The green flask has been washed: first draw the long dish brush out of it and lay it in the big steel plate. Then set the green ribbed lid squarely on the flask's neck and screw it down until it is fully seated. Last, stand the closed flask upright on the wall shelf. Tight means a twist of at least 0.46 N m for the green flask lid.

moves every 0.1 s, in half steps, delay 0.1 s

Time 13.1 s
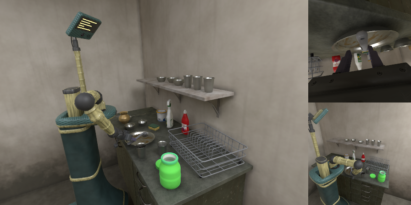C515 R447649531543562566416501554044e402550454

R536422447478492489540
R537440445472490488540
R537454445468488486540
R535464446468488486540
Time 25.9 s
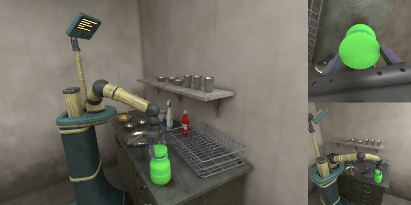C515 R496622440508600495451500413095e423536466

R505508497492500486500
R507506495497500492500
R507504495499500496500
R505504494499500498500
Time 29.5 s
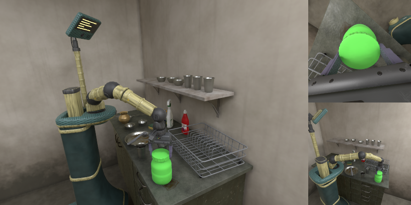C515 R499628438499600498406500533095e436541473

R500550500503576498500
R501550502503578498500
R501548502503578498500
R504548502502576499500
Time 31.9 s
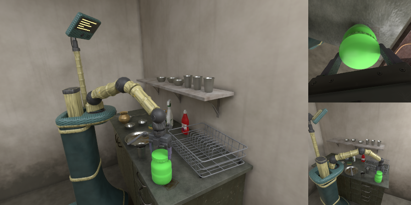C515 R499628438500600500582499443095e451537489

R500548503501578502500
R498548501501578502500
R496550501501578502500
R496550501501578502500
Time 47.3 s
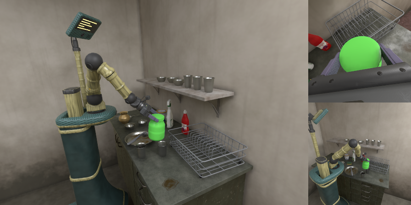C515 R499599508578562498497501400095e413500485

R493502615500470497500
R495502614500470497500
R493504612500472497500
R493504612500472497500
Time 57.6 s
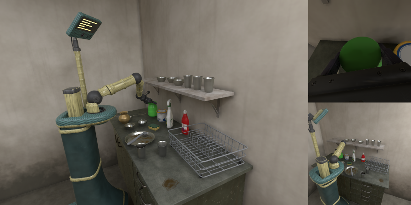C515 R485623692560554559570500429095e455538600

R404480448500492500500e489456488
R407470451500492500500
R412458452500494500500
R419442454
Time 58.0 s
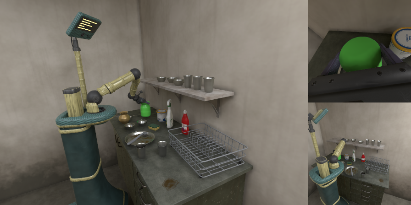C515 R465618681556554562574500433095e454528597

R430428459
R444416469
R457404474500502500500
R472396481500504500500e436404462
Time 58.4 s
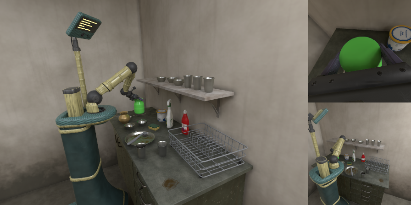C515 R450604673555555563575500434095e447513593

R481392487500506500500
R488390494500508500500
R495390496500508500500
R498390497500508500500
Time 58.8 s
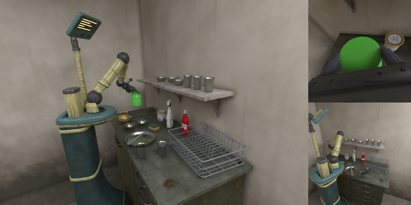C515 R445578669558555560572500430095e429489580

R497390495500508500500
R495388496500508500500
R495388496500508497500
R498390497500508497500
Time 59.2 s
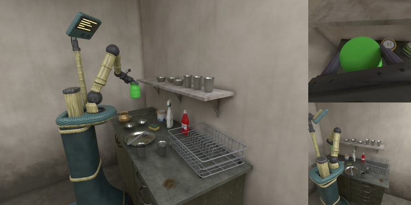C515 R445558669561556556568500426095e416479572

R498392497502508499500
R498392497502508499500
R498390497502508499500
R507392500500510500500
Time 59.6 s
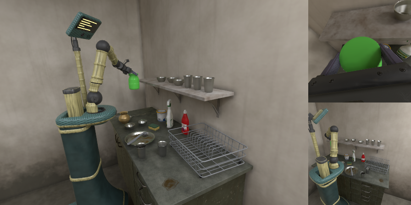C515 R444534668565555553563500423095e401473564

R520396508500510500500
R551420523502512499500
R577446536502512499500
R593478545500512500500e585540555
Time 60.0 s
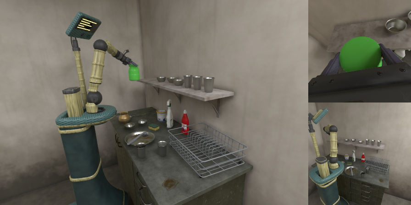C515 R451512671569555547556500417095e405475567

R598500548500510500500
R598508548502510499500
R597508547502510499500
R594508546502510499500
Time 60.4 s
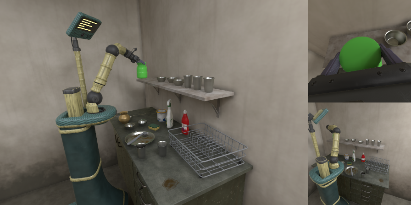C515 R469511680572555542550500413095e418483578

R594510546502510499500
R582512540500508497500
R567516533500506497500
R538522520
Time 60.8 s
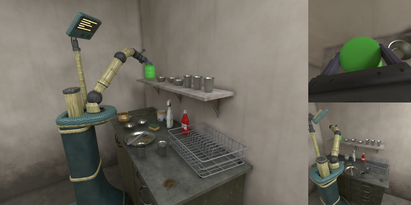C515 R489514690575555537544500410095e428496593

R515528507502502499500
R502524499
R499518498
R497516500
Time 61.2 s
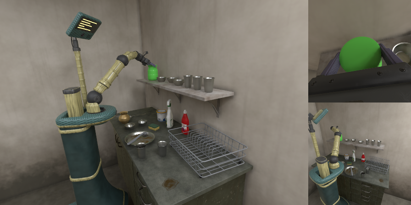C515 R495520692576554535542500409095e430500597

R497518500
hold
hold
hold
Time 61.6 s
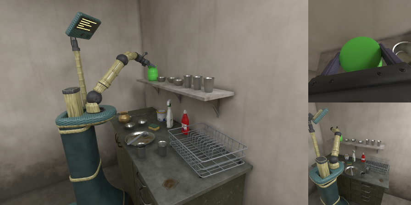C515 R494521692577552536542501409095e430499596

R502502503500500500500
hold
hold
hold
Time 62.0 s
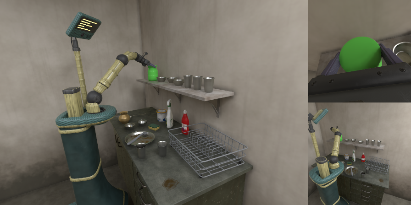C515 R494521692577552536542501409095e430499595

hold
R500498500
hold
hold
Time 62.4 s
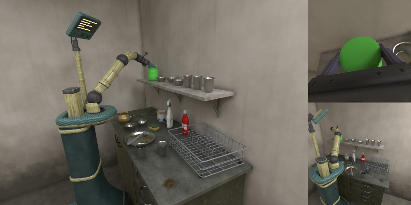C515 R494521692577552536542501409095e430499596

hold
hold
R499500498500500500515
hold
hold
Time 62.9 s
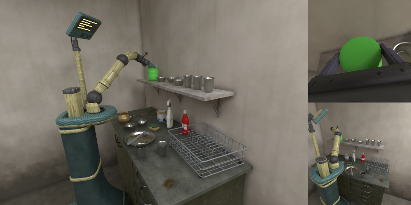C515 R494521692577552536542501409110e430499595

hold
R492498499498500501500
R473494490496500505500
R451482479
R430466466
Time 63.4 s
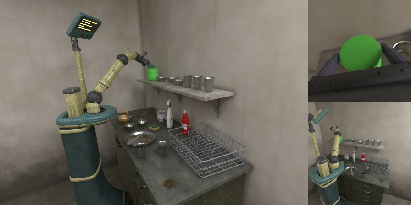C515 R492520691576554536542500409110e429498595

R420456459
R423456464
R438464471
R457476481
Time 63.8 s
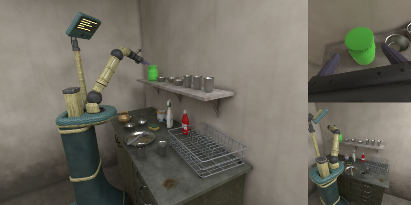C515 R476512684576554536542500409110e421488586

R472484488
hold
hold
hold
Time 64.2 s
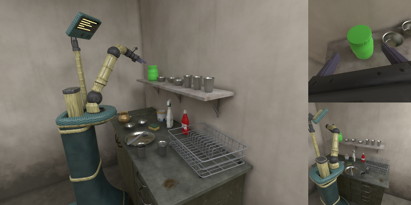C515 R470508681576554535542500409110e417484583

R500500500
hold
hold
R499498498
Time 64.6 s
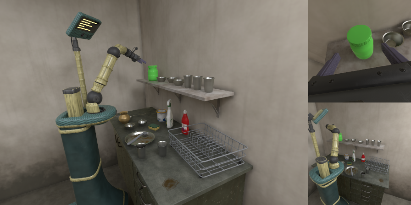C515 R470509681576555535542500409110e417484583

hold
hold
hold
hold
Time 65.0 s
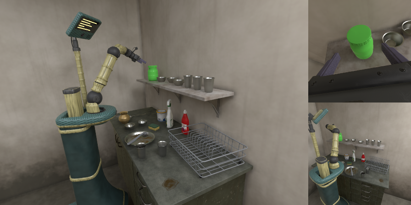C515 R470508681576555535542500409110e417484582

hold
hold
hold
hold
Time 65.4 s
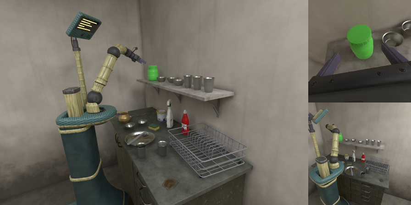C515 R470508681576555535542500409110e417484582

done
